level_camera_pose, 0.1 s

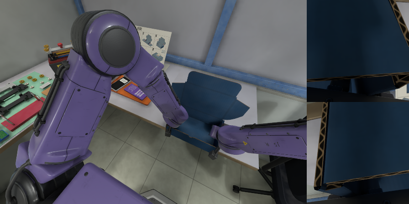R 309 548 291, 28 80 53, -88 -1 47, 14. L 110 545 404, 14 78 61, -86 -22 47, 24. Base. Camera 574, 0 75 67, 100 0 0
R577637323528580553412499547014 L528636351514578561414478547024 B500500500

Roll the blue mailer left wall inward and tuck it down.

R578639323528579555412499547009 L527637352514576563414477546020
